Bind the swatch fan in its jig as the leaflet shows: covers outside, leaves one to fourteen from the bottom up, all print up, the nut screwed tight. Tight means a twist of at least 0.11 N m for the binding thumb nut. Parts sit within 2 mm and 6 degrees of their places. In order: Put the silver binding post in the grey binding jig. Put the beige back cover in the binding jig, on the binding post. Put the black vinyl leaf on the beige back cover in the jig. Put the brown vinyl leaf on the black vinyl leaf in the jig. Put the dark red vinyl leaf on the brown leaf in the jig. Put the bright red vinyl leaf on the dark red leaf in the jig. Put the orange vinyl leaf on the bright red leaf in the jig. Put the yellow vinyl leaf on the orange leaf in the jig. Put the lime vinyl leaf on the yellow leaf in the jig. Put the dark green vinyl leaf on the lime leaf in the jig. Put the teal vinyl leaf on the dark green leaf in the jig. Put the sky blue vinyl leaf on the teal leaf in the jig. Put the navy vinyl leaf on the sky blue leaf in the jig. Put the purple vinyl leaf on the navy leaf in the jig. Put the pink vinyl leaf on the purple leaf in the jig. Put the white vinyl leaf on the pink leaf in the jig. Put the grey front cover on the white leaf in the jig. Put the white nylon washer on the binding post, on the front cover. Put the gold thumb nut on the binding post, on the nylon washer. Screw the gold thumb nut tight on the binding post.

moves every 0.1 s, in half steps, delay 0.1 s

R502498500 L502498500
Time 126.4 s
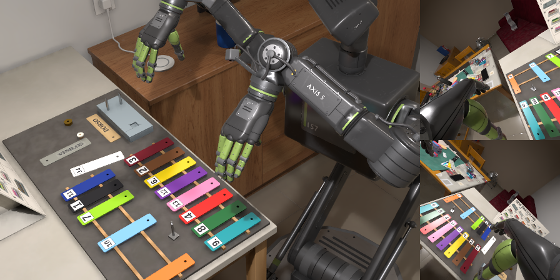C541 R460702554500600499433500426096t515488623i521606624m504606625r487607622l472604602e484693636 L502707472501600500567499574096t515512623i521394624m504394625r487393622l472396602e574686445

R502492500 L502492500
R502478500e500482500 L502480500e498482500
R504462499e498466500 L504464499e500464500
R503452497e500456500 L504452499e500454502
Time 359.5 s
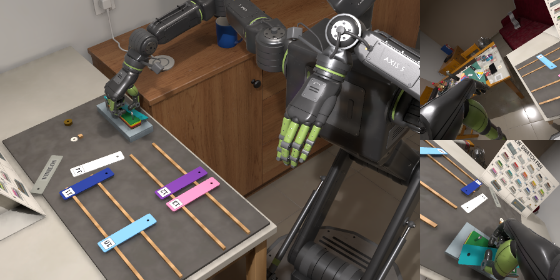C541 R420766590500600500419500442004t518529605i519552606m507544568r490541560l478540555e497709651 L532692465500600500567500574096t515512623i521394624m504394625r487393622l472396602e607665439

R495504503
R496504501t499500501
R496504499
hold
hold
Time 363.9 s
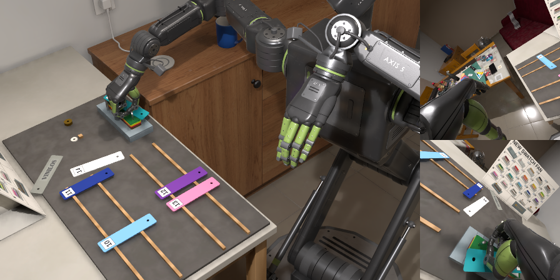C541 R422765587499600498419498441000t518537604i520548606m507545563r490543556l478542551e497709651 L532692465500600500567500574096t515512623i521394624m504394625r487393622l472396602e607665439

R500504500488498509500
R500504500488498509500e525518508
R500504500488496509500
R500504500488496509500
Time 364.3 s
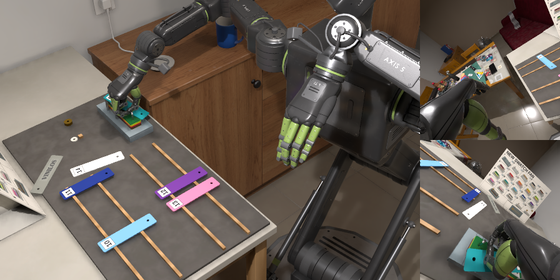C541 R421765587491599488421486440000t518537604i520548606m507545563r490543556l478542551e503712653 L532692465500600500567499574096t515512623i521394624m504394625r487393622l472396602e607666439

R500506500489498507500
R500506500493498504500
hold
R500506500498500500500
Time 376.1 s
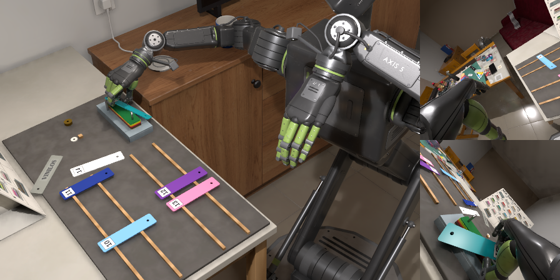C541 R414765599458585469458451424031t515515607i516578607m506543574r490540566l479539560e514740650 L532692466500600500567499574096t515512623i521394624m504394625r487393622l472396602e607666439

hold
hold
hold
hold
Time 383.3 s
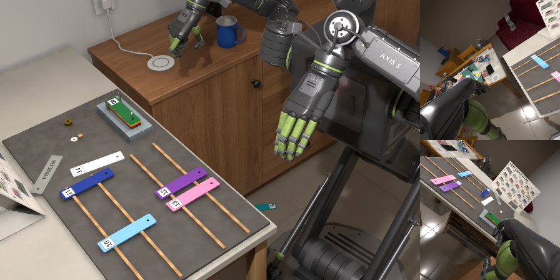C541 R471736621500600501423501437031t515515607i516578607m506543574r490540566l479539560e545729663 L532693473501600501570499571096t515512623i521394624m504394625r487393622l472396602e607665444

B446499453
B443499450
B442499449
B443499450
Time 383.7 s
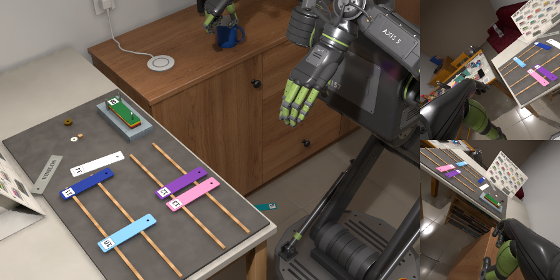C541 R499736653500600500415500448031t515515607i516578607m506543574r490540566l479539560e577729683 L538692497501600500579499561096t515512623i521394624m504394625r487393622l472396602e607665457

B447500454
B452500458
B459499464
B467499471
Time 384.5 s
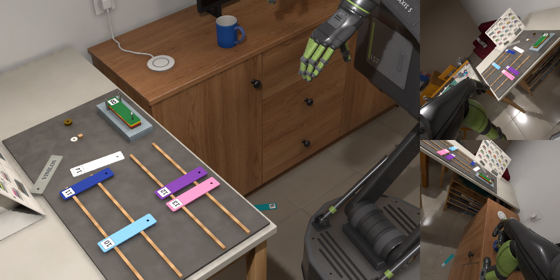C541 R546736690500600500406500467031t515515607i516578607m506543574r490540566l479539560e628729704 L553692530500600500590500543096t515512623i521394624m504394625r487393622l472396602e611666476

hold
hold
hold
hold
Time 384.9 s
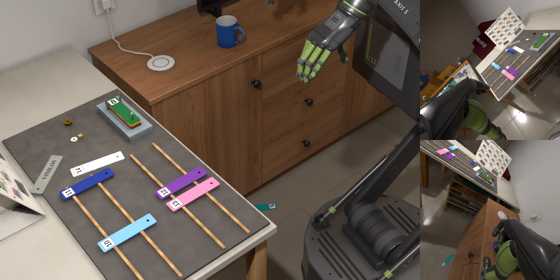C541 R545736690500600500406500466031t515515607i516578607m506543574r490540566l479539560e628729704 L552692530501600500590499543096t515512623i521394624m504394625r487393622l472396602e612665476

hold
hold
hold
hold
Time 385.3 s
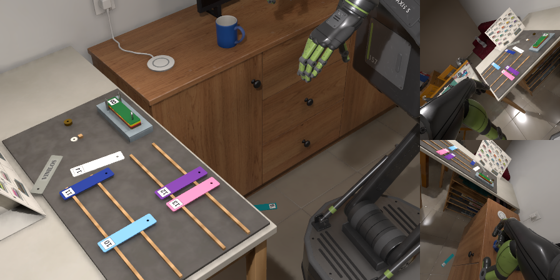C541 R545736690500600500406500467031t515515607i516578607m506543574r490540566l479539560e628729704 L553692530500600500590500543096t515512623i521394624m504394625r487393622l472396602e612665476

hold
R495498487500498500500e486506503
R487498474500494500500e473512509
R475498457500490500500e456512515
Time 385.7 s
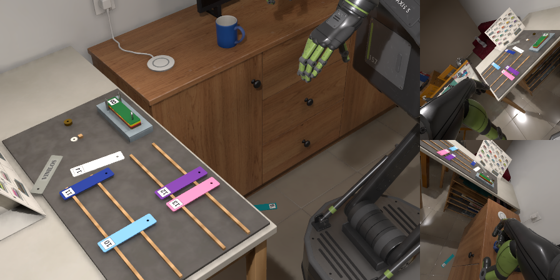C541 R545736689500600500406500465031t515515607i516578607m506543574r490540566l479539560e627730704 L553692530500600500590500543096t515512623i521394624m504394625r487393622l472396602e612665476

R465496441500486500500e450500521
R457496426500482500500e442484525
R452498417500480500500e430476526
R449496414500478500500e426466527
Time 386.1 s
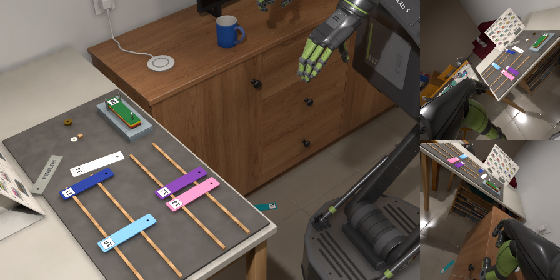C541 R535735673500600500412500453031t515515607i516578607m506543574r490540566l479539560e612728710 L552692530500600500590500543096t515512623i521394624m504394625r487393622l472396602e612665476

R449496414500478500500e423458523
R449498414500478500500e411462516
R451498413500478502500
R451496413499478502500
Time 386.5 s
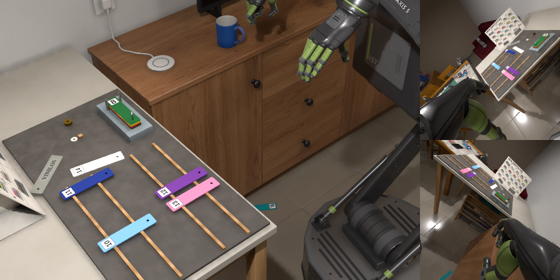C541 R524735655500600501421501439031t515515607i516578607m506543574r490540566l479539560e593719714 L552692530500600500590500543096t515512623i521394624m504394625r487393622l472396602e612665476

R449496414498478500500
R449498414500478500500
R451498413500478502500
R451496413499478502500
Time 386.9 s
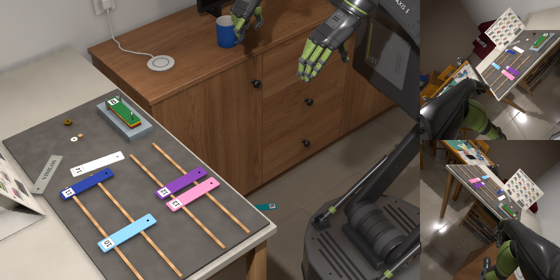C541 R513735636501600501433501426031t515515607i516578607m506543574r490540566l479539560e570712711 L552692530501600500590499543096t515512623i521394624m504394625r487393622l472396602e612665476

R452496415498480500500
R455502419500480500500
R460508421500482502500
R472526431499486502500
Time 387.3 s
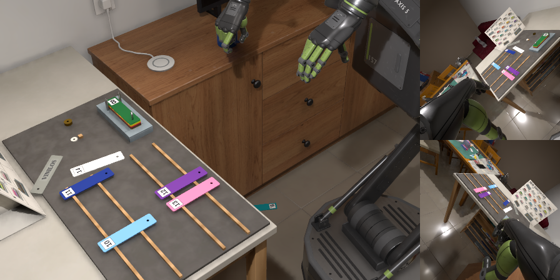C541 R503735619501600501444501417031t515515607i516578607m506543574r490540566l479539560e550707702 L552692530501600500590499543096t515512623i521394624m504394625r487393622l472396602e612665476

R483542440499490502500
R494562452
R504578458
R509586463e484510485
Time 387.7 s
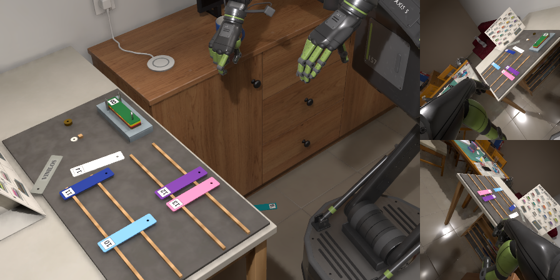C541 R500749607500600501448501414031t515515607i516578607m506543574r490540566l479539560e542709696 L552692530501600500590499543096t515512623i521394624m504394625r487393622l472396602e612665476

R510586465e479510483
R510588465e476514477
R512588464
R509586463
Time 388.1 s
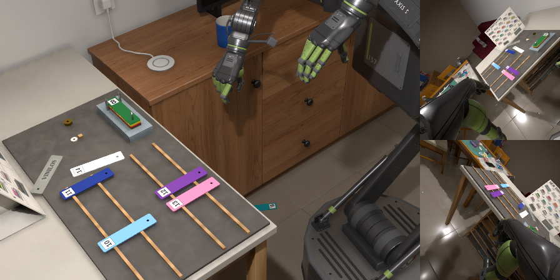C541 R501769599500600500448501415031t515515607i516578607m506543574r490540566l479539560e537712691 L552693530501600500590499543096t515512623i521394624m504394625r487393622l472396602e612665476

R509588463
R510588465
R510586465499502502500
R510588465
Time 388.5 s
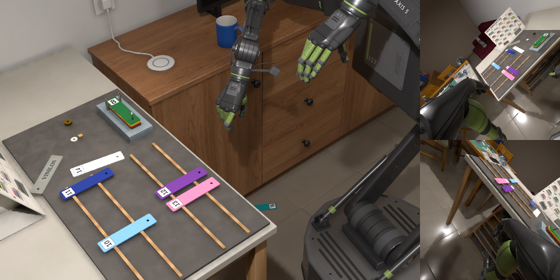C541 R502786592500600500448501415031t515515607i516578607m506543574r490540566l479539560e532717685 L552692530501600500590499543096t515512623i521394624m504394625r487393622l472396602e612665476

R510588465e476542454
R509586463500502500500
R509586463
R509586463
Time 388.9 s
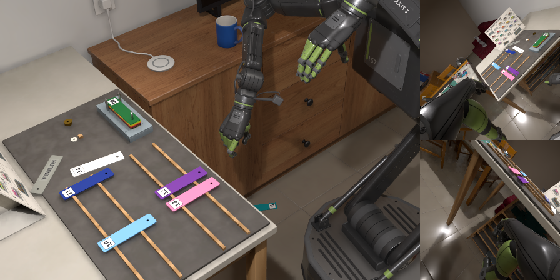C541 R504808583501600500446501416031t515515607i516578607m506543574r490540566l479539560e526730673 L552692530501600500590499543096t515512623i521394624m504394625r487393622l472396602e612665477

R508586465
R509576469499502502500
R508564473
R505544480
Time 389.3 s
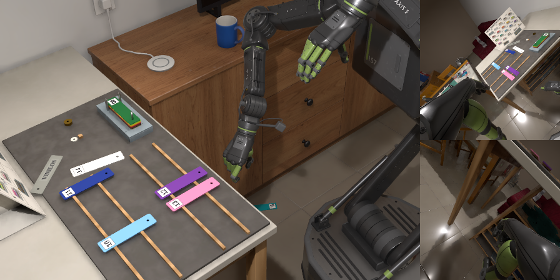C541 R505826576500600500446500416031t515515607i516578607m506543574r490540566l479539560e526742664 L552693530501600500590499543096t515512623i521394624m504394625r487393622l472396602e612665477

R503528489
R501512496
R501502498
hold
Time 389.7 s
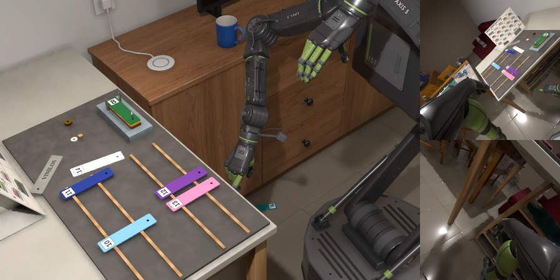C541 R505830574500600500446500416031t515515607i516578607m506543574r490540566l479539560e527745662 L552692530501600500590499543096t515512623i521394624m504394625r487393622l472396602e612665477

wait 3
R501496504
hold
R503498503
hold
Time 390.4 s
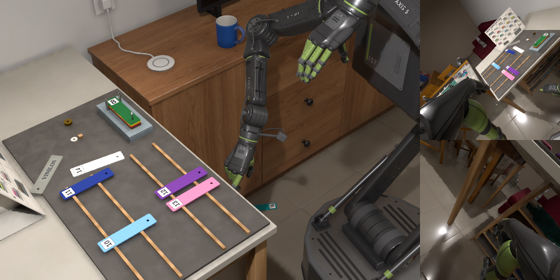C541 R505829575500600500446500416031t515515607i516578607m506543574r490540566l479539560e527745662 L552693530501600500590499543096t515512623i521394624m504394625r487393622l472396602e612665476

R502498500
hold
R500502502500502500500
R501508510500506500500
R497522521500514500500e510512508
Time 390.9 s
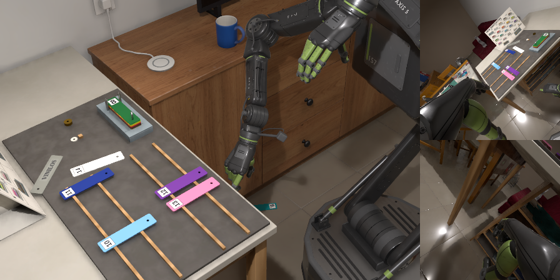C541 R505830575500600500445500417031t515515607i516578607m506543574r490540566l479539560e528746663 L552693529501600500590499543096t515512623i521394624m504394625r487393622l472396602e612665476

R494536534500520500500
R495548545500528500500
R492558551500534500500
R489564556500536500500
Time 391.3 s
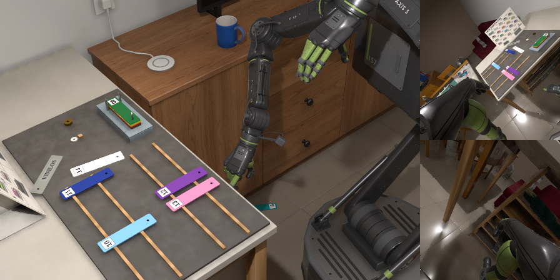C541 R504839583501600500431500428031t515515607i516578607m506543574r490540566l479539560e534753666 L552693530501600500590499543096t515512623i521394624m504394625r487393622l472396602e612665476

R489564556500536502500
R492562558500536502500
R492562558500536502500e535536501
R495558555500536502500e532532498
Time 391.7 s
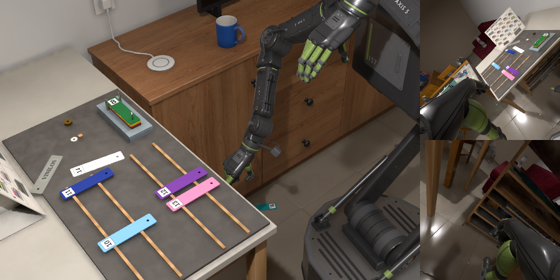C541 R502852594501600500416501446031t515515607i516578607m506543574r490540566l479539560e540760668 L552692530501600500590499543096t515512623i521394624m504394625r487393622l472396602e612665476

R505550552500536500500
R517538551500536500500
R529526548500538502500
R538516546500538502500
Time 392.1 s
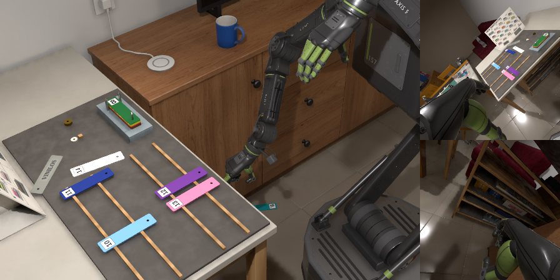C541 R503864608501600500403501475031t515515607i516578607m506543574r490540566l479539560e550767669 L552693530501600500590499543096t515512623i521394624m504394625r487393622l472396602e612665476

R544510545500536502500
R546508544500536502500
R548508542500536500500e527508516
R548508544500536500500
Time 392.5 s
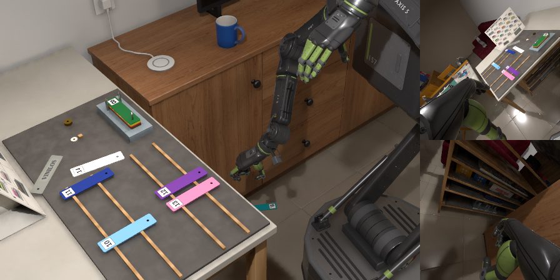C541 R513867617500600500400500503031t515515607i516578607m506543574r490540566l479539560e557770673 L552692530501600500590499543096t515512623i521394624m504394625r487393622l472396602e612665476

R546508544502536500500
R548508544500536500500
R548508542500536500500
R548508544500536500500
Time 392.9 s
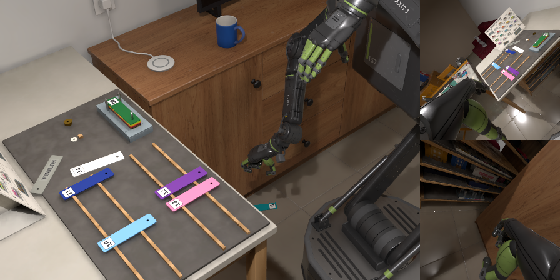C541 R523869627500600499405500530031t515515607i516578607m506543574r490540566l479539560e564772676 L552692530501600500590499543096t515512623i521394624m504394625r487393622l472396602e612665476

R548508544500538500500e525504508
R546508542502536500500
R546508544502536500500
R546508544500536500500
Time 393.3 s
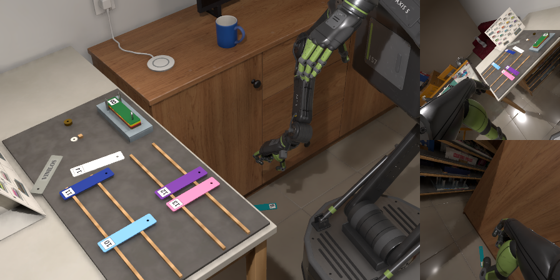C541 R532871635500600499415500552031t515515607i516578607m506543574r490540566l479539560e569772678 L552692530501600500590499543096t515512623i521394624m504394625r487393622l472396602e612665476

R546508544500536500500
R548508544500536500500
R548508544502536500500
R546508544502538500500e520500507
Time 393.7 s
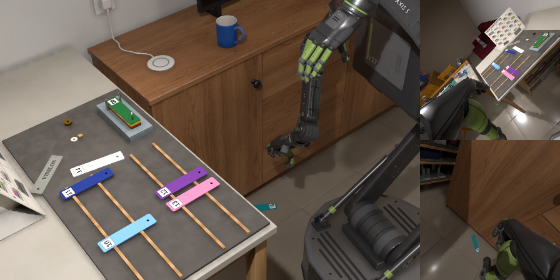C541 R544873646500600499435501576031t515515607i516578607m506543574r490540566l479539560e577773680 L552692530501600500590499543096t515512623i521394624m504394625r487393622l472396602e612665476

R546508542500536500500
R546508544500536500500
R546508544500536500500
R543506541502534500500
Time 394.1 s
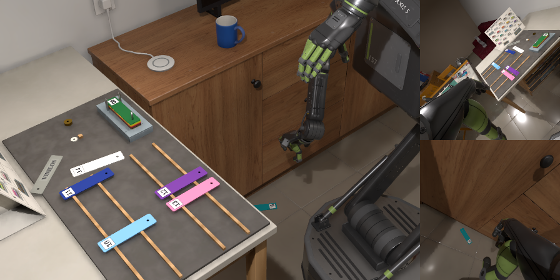C541 R554875656500600499458501591031t515515607i516578607m506543574r490540566l479539560e583773683 L552692530501600500590499543096t515512623i521394624m504394625r487393622l472396602e612665476

R540506535502530500500
R530504528500524500500
R519502520500516500500e524500504
R511500510500508500500e521502501
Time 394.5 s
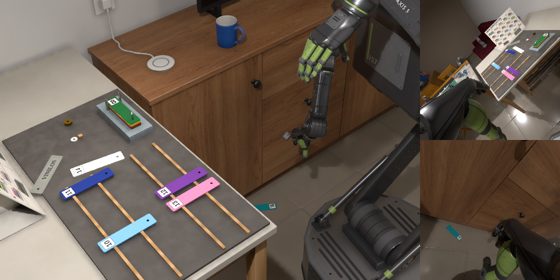C541 R561877663500600500478500598031t515515607i516578607m506543574r490540566l479539560e587773684 L552692530501600500590499543096t515512623i521394624m504394625r487393622l472396602e612665476

hold
R500498500
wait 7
R500500498
hold
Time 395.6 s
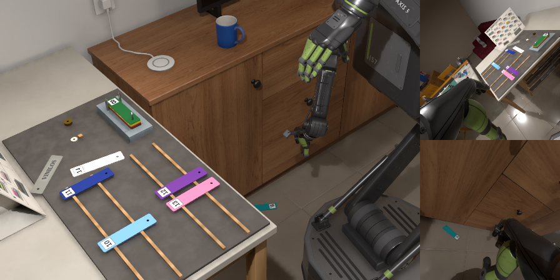C541 R562877664500600500480500598031t515515607i516578607m506543574r490540566l479539560e589773684 L552692530501600500590499543096t515512623i521394624m504394625r487393622l472396602e612665476

hold
hold
B502496500
B507486500
B514472499
